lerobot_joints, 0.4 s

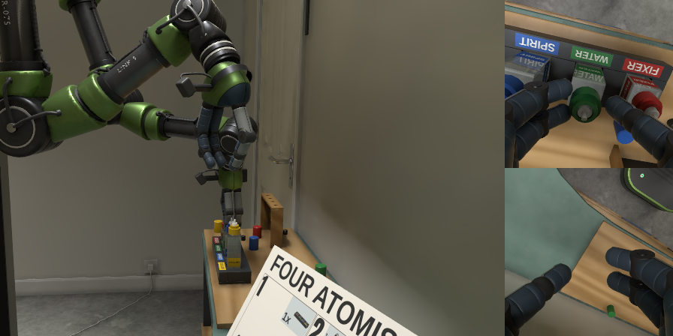R joints 11 -4 132 -27 -96 -147, 421 -340 1139, 0 0 -100, -57 82 0, 28, tips 0 -23 145, 12 22 146, -12 22 147. L joints -34 16 72 -32 -112 -55, 470 25 928, 0 1 -100, -12 99 1, 27, tips 0 22 145, 12 -22 147, -12 -21 146. Torso joints 815. Base. Camera 346 -1087 1251, 16 97 -16, 99 -15 3
{"right_j1.pos": 11.3, "right_j2.pos": -4.0, "right_j3.pos": 132.3, "right_j4.pos": -26.7, "right_j5.pos": -96.2, "right_j6.pos": -146.7, "right_grip.pos": 22, "right_thumb_x.pos": 0.0, "right_thumb_y.pos": -23.3, "right_thumb_z.pos": 145.0, "right_index_x.pos": 11.5, "right_index_y.pos": 22.1, "right_index_z.pos": 146.4, "right_middle_x.pos": -11.5, "right_middle_y.pos": 22.3, "right_middle_z.pos": 146.8, "left_j1.pos": -34.0, "left_j2.pos": 15.5, "left_j3.pos": 71.7, "left_j4.pos": -32.2, "left_j5.pos": -112.4, "left_j6.pos": -54.7, "left_grip.pos": 21, "left_thumb_x.pos": 0.0, "left_thumb_y.pos": 22.4, "left_thumb_z.pos": 145.0, "left_index_x.pos": 11.5, "left_index_y.pos": -21.8, "left_index_z.pos": 146.9, "left_middle_x.pos": -11.5, "left_middle_y.pos": -21.4, "left_middle_z.pos": 146.2, "t1.pos": 815.3, "forward.pos": 0.0, "left.pos": 0.0, "turn_left.pos": 0.0}

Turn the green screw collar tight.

{"right_j1.pos": 11.3, "right_j2.pos": -4.0, "right_j3.pos": 132.2, "right_j4.pos": -26.7, "right_j5.pos": -96.2, "right_j6.pos": -146.7, "right_grip.pos": 22, "right_thumb_x.pos": 0.0, "right_thumb_y.pos": -22.9, "right_thumb_z.pos": 145.0, "right_index_x.pos": 11.5, "right_index_y.pos": 22.0, "right_index_z.pos": 146.4, "right_middle_x.pos": -11.5, "right_middle_y.pos": 21.8, "right_middle_z.pos": 146.8, "left_j1.pos": -34.1, "left_j2.pos": 15.9, "left_j3.pos": 71.2, "left_j4.pos": -32.0, "left_j5.pos": -112.4, "left_j6.pos": -54.7, "left_grip.pos": 21, "left_thumb_x.pos": 0.0, "left_thumb_y.pos": 22.5, "left_thumb_z.pos": 145.0, "left_index_x.pos": 11.5, "left_index_y.pos": -21.1, "left_index_z.pos": 146.8, "left_middle_x.pos": -11.5, "left_middle_y.pos": -20.8, "left_middle_z.pos": 146.1, "t1.pos": 815.3, "forward.pos": -0.1, "left.pos": 0.0, "turn_left.pos": 0.0}
